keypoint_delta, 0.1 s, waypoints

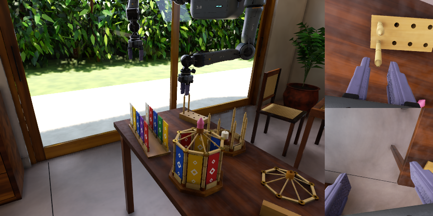R -188 221 1494, 0 100 0, 79 0 -61, 94. L 150 412 1283, 0 100 0, 60 0 -80, 29. Base. Camera 600, 0 38 93, 100 -1 0

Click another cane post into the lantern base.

R500500500 L501536501499501499498501499 B500500500
